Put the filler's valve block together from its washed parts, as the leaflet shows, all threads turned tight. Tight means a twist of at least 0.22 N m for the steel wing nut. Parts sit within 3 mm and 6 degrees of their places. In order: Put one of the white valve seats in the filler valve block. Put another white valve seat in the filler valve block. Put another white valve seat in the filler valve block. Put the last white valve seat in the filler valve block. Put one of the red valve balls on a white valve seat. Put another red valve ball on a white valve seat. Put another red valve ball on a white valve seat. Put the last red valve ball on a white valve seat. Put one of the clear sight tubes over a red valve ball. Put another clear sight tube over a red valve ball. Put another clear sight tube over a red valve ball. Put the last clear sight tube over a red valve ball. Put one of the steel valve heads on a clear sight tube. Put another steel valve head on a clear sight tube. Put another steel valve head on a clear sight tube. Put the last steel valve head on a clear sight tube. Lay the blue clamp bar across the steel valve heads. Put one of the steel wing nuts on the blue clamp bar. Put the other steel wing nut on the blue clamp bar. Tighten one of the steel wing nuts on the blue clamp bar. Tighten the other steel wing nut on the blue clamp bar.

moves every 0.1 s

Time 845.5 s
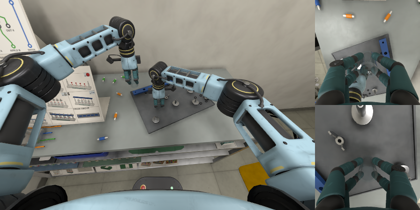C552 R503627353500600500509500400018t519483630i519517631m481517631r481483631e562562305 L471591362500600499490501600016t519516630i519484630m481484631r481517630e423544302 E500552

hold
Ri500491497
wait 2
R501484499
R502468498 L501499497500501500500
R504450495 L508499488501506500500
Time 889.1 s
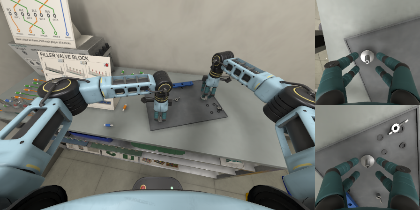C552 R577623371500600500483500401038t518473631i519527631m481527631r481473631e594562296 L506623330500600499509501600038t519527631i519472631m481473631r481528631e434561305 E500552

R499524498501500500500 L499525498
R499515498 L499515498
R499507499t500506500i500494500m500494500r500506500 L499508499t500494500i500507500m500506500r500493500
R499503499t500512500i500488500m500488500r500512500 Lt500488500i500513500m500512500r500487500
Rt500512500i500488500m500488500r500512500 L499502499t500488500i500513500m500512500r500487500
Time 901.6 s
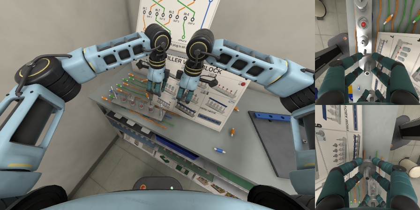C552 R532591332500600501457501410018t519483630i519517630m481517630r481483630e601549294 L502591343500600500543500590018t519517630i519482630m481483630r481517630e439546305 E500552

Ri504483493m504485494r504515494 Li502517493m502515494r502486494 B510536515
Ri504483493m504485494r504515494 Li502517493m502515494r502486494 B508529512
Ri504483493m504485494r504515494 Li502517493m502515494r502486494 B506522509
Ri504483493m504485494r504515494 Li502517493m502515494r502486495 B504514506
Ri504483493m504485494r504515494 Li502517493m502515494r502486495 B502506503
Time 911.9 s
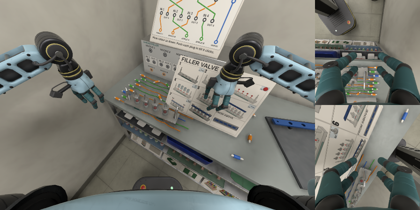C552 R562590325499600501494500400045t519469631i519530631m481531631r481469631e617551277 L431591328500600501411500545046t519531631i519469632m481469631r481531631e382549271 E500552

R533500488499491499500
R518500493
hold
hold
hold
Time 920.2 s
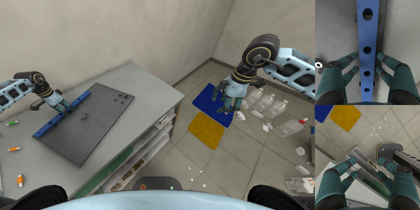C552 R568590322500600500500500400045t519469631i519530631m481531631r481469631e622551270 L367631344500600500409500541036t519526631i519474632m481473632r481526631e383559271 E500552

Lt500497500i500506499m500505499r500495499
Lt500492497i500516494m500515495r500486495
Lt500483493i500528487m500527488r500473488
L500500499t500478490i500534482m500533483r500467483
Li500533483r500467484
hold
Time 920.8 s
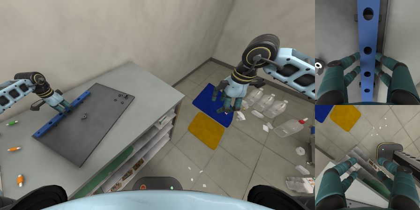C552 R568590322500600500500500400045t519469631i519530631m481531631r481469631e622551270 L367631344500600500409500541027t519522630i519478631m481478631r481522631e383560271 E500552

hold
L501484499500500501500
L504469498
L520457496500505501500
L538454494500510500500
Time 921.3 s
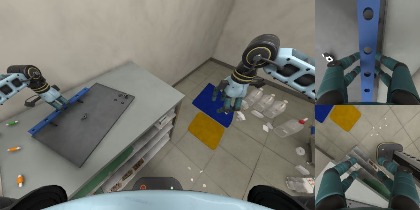C552 R568590322500600499500499400045t519469631i519530631m481531631r481469631e622551270 L371621344499600500410499544027t519522630i519478631m481478631r481522631e382557268 E500552

L556461492499516500500
L567471490499520500500
L572478489499522499500
L574480489499523499500
L574481489499523499500
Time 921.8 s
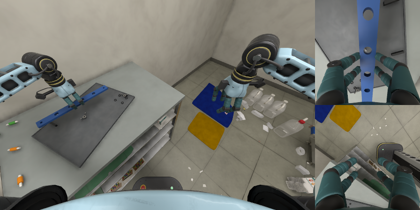C552 R568590323500600499500499400045t519469631i519530631m481531631r481469631e621551270 L401609340499600500428499570027t519522630i519478631m481478631r481522631e380554265 E500552

Re500501501 L574481489499523499500e508494517
L574481489499523499500
L575480489499524499500
L575481488499524499500
L574481488500523499500
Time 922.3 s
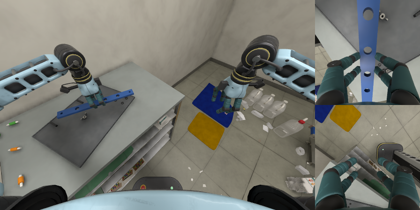C552 R568591322500600500500500400045t519469631i519530631m481531631r481469631e621552270 L434601335498600500458499591027t519522630i519478631m481478631r481522631e385552275 E500552

L574481488500523499500e528493535
L574481489499523499500e534491538
Re500499501 L574481489499523499500e539489538
L573481489499523499500
L570481489500524499500
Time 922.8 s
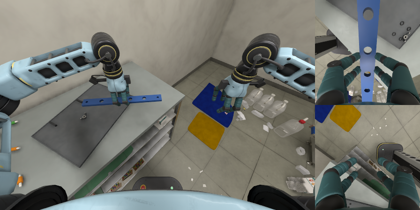C552 R568590322500600499500499400045t519469631i519530631m481531631r481469631e621551270 L467592331498600500492500600027t519522630i519478631m481478631r481522631e400548291 E500552

L565483489500523499500
L553486490500520499500
L538490493500516499500
L521494496500510499500
hold
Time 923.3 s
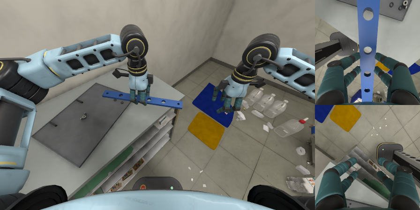C552 R568590322500600500500500400045t519469631i519530631m481531631r481469631e621551270 L485587328498600500518501598027t519522630i519478631m481478631r481522631e415545300 E500552

hold
L499499498
L499499498500500499500
hold
L500499499 B497505504
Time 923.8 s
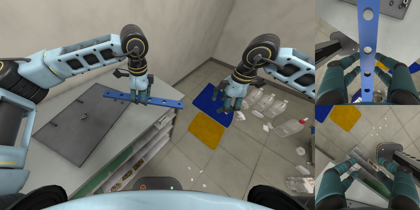C552 R568590322500600500500500400045t519469631i519530631m481531631r481469631e621551270 L486587328499600500518500598027t519522630i519478631m481478631r481522631e416545300 E500552

B493513512
B487522521
B482530530
B477538537
B473544543
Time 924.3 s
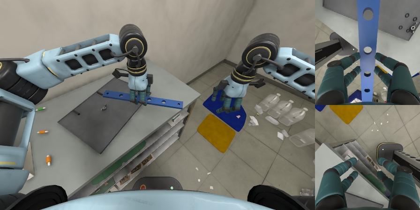C552 R567590322500600499500499400045t519469631i519530631m481531631r481469631e624551269 L485587327500600500518501598027t519522630i519478631m481478631r481522631e419545302 E500552

B469549548
B467553552
B465555554
B464556555
B465556555
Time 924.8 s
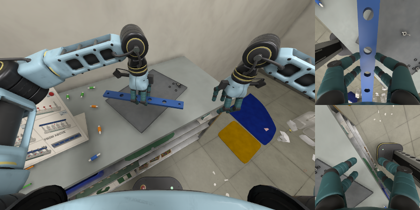C552 R568590322500600499500499400045t519469631i519530631m481531631r481469631e626551268 L486587328500600500518500598027t519522630i519478631m481478631r481522631e421545304 E500552

B466554553
B468551550
B471547546
B475541540
B480533533
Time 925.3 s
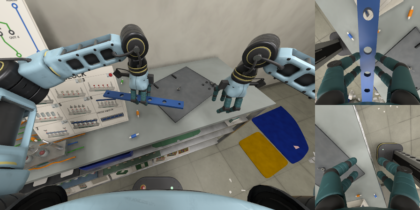C552 R568590323500600500500500400045t519469631i519530631m481531631r481469631e625551270 L486587328500600500518500598027t519522630i519478631m481478631r481522631e420545303 E500552

B485525525
B490517517
B495509508
B499506505
B500511509
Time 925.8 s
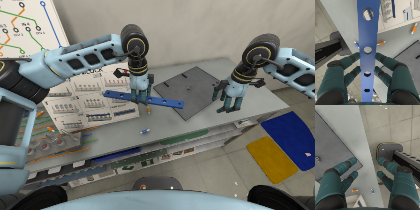C552 R568590323500600500500500400045t519469631i519530631m481531631r481469631e621551270 L486587328499600500518500598027t519522630i519478631m481478631r481522631e416545301 E500552

B500521518
B500532528
Lt500480493r500467484 B499542536
B498550542
B498556548
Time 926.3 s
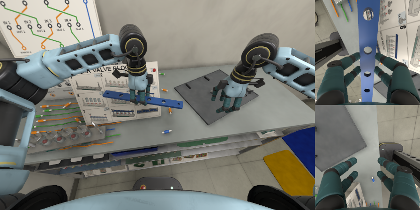C552 R567590322500600499500499400045t519469631i519530631m481531631r481469631e625551268 L485587328500600500518501598027t519522630i519479631m481478631r481522631e420545301 E500552

B498561552
B497565555
B497566557
B497566557
B497565556
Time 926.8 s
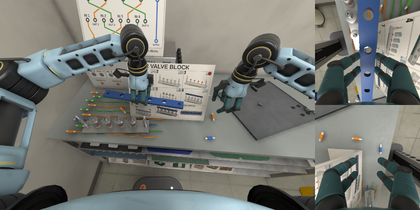C552 R568590322500600499500499400045t519469631i519530631m481531631r481469631e626551266 L486587328500600500518501598027t519522630i519479631m481478631r481522631e421545302 E500552

B497561553
B498555548
B498549542
B499541535
B499532528
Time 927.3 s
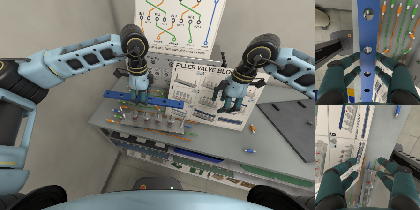C552 R568590322500600500500500400045t519469631i519530631m481531631r481469631e625551268 L486587328500600500518500598027t519522630i519479631m481478631r481522631e420545301 E500552

B500522519
B500512510
hold
hold
hold
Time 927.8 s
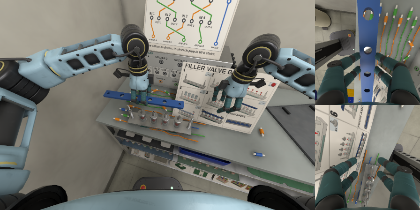C552 R568590322500600500500500400045t519469631i519530631m481531631r481469631e621551270 L486587328500600500518500598027t519522630i519479631m481478631r481522631e416545300 E500552

hold
hold
L509499498
L523499497501501499500
L535498496
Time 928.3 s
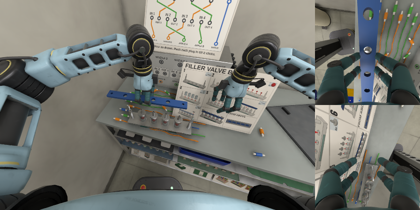C552 R568590322500600500500500400045t519469631i519530631m481531631r481469631e621551270 L491587328500600500519500598027t519522630i519479631m481478631r481522631e419544302 E500552

L540498495
L535498495500501500500
L526498496
L514499497
hold
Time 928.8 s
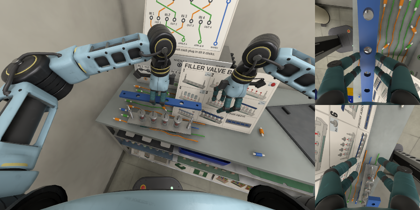C552 R568590322500600500500500400045t519469631i519530631m481531631r481469631e621551270 L504587326500600500520500598027t519522630i519479631m481478631r481522631e431543305 E500552

hold
hold
hold
hold
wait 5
L497499499
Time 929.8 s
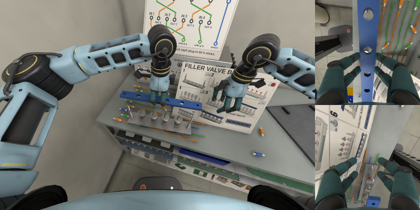C552 R568590322500600500500500400045t519469631i519530631m481531631r481469631e621551270 L504587326500600500520500598027t519522630i519479631m481478631r481522631e431544305 E500552

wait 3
L499499499
hold
L499501498
L500510496
L500521493
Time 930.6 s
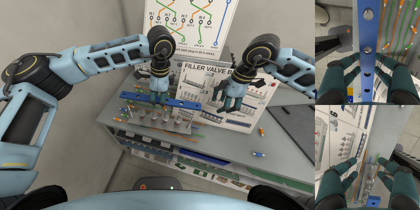C552 R568590322500600500500500400045t519469631i519530631m481531631r481469631e621551270 L504588326500600500520500598027t519522630i519479631m481478631r481522631e431544305 E500552

L500529493
L500531495
L500527497
L499521497
L499512498
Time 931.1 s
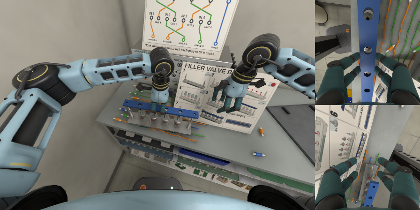C552 R568590322500600500500500400045t519469631i519530631m481531631r481469631e621551270 L504601324500600500520500598027t519522630i519479631m481478631r481522631e430550305 E500552

hold
hold
Li500533482r500467483
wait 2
L499500499
L499502499
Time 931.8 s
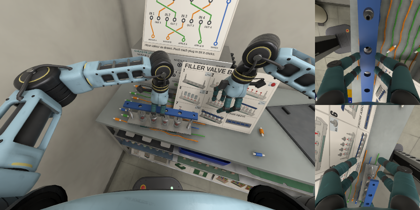C552 R568590322500600500500500400045t519469631i519530631m481531631r481469631e621551270 L504602324500600500520500598027t519522630i519479631m481478631r481522631e430551305 E500552

L498504499
L498504499
L499504499
L499504499
hold
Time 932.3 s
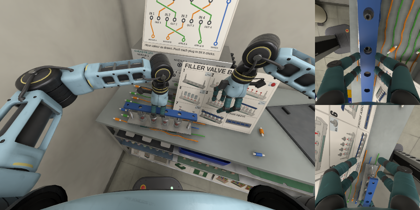C552 R568590322500600500500500400045t519469631i519530631m481531631r481469631e621551270 L504604325500600500520500598027t519522630i519479631m481478631r481522631e430552305 E500552

hold
hold
L499500498
L499502498
L499504498
L499505498
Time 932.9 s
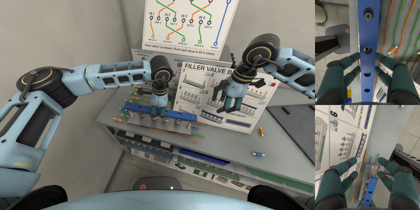C552 R568590322500600500500500400045t519469631i519530631m481531631r481469631e621551270 L504606324500600500520500598027t519522630i519479631m481478631r481522631e430552305 E500552

L499505499
L499505499
L499506499
L499506499
L499506499
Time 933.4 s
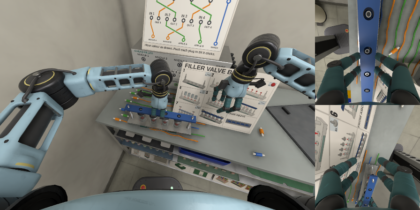C552 R568590322500600500500500400045t519469631i519530631m481531631r481469631e621551270 L504609324500600500520500598027t519522630i519479631m481478631r481522631e430553305 E500552

L499506499
L499506499
L499505499
L499505499
L499505499
